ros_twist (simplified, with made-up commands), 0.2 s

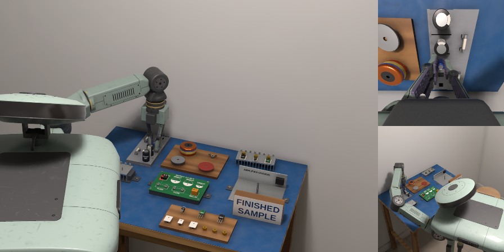R 725 -306 36, 0 0 -100, 39 92 0, 13. Base. Camera -1176 -224 1157, 87 -9 -48, -8 -100 4

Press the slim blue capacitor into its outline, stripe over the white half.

twist: {linear: {x: 0.000, y: 0.000, z: 0.000}, angular: {x: 0.00, y: 0.00, z: 0.00}}
gripper: {position: 0.000}
cmd_vel: {linear: {x: 0.000, y: 0.000}, angular: {z: 0.00}}
